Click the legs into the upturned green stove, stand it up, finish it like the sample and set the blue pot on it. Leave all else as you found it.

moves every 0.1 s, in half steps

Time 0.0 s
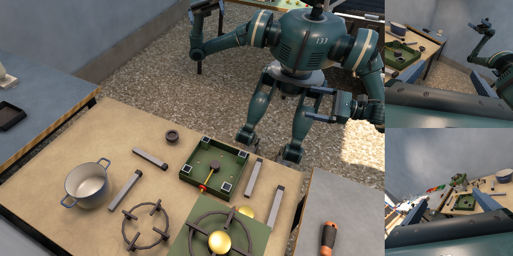C548 R509601479506508400405530497110e501671541 L599647414408507539536478591110e700689426

R500500500500500500460
R508516477506502501460
R522542441515504502460
R533562415522506501460
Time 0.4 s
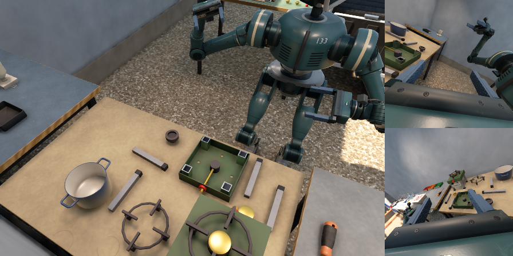C548 R512606471504515401404529501084e501671541 L599647414408507538536478591110e700689426

R535566411523506500460
R535564411522506501460
R536564410522506501465
R533562415522506501500e478434506
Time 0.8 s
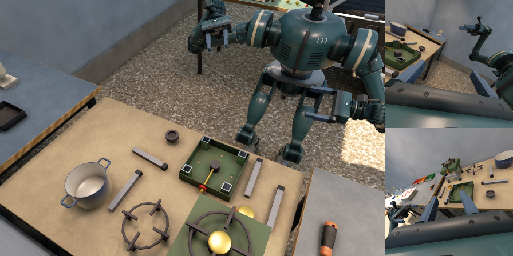C548 R519620452499531405404528510048e499664546 L599647414408507538536478591110e700689426

R530558423521506500500e478448474
R527556425521506500500e481470436
R530558420521506500500e489496399
R533562415522506501500
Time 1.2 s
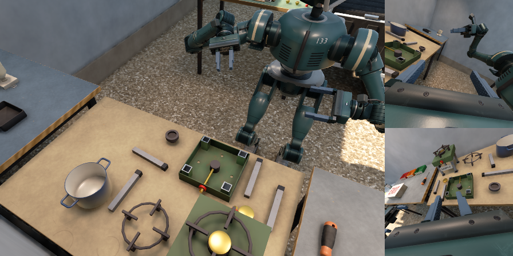C548 R525633436495546411405525518035e495657534 L599647414408507538536478591110e700689426

R535564411524506502500
R535562411524506502500
R535562411522506501500
R534562413522506501500
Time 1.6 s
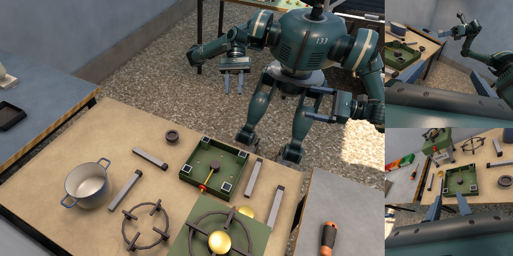C548 R533646417491560421406520526035e499660509 L599647414408507538536478591110e700689426

R534562413522508501500
R535562414522508501500
R535564414524506502500
R533564415524506502500
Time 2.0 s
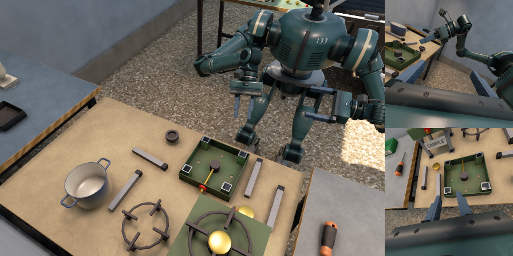C548 R540659399486573433407513534035e508660489 L599647414408507538536478591110e700689426

R533562415522506501500
R534562413523506500500
R534562413523508500500
R534562413522508501500
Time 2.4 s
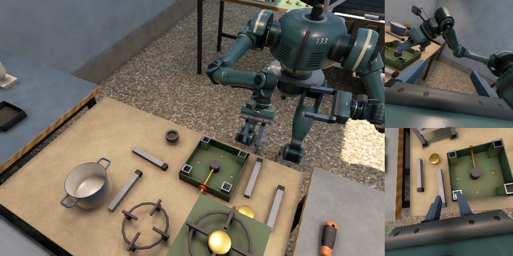C548 R547673381482583448409505540035e522658473 L599647414408507538536478591110e700689426

R534560416521506500500
R529552425519504499500
R517532454512504500500
hold
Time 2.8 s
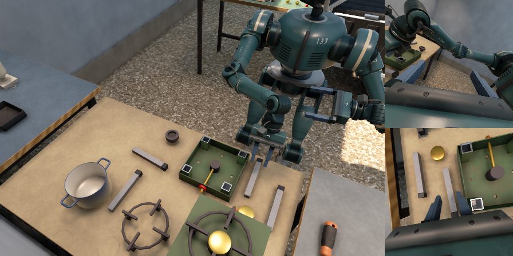C548 R552681369479588458410499543035e538652461 L599647414408507538536478591110e700689426

R498500499
hold
R499508497
R496534491
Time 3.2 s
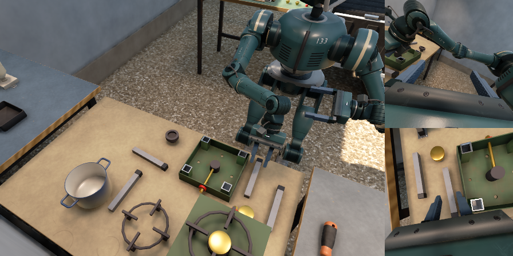C548 R552683369479588458410500543035e539653460 L599647414408507538536478591110e700689426

R494560487
R495566485501498498500
R495560485
R494550487500500500500
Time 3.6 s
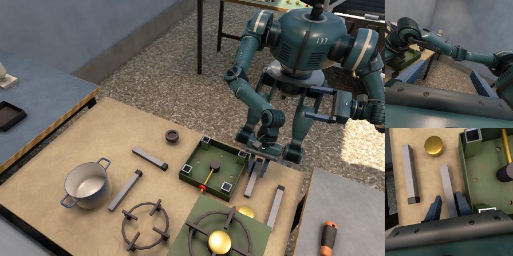C548 R551696366480589458410500543035e541657460 L599647414408507538536478591110e700689426

R494540490
R497522494
hold
hold
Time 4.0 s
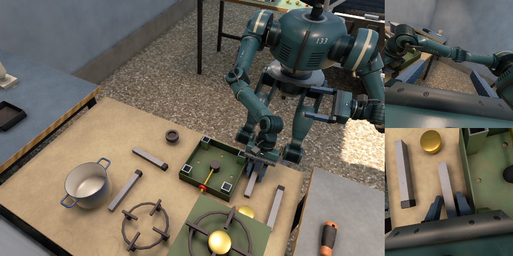C548 R550700364480589458410500543035e543658460 L599647414408507538536478591110e700689426

R500500500500500500464
hold
hold
hold
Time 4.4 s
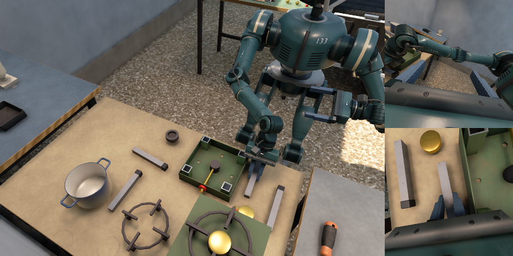C548 R550700364480589458410500543019e543658460 L599647414408507539536478591110e700689426

hold
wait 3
R503462506
R509428517
R518416533
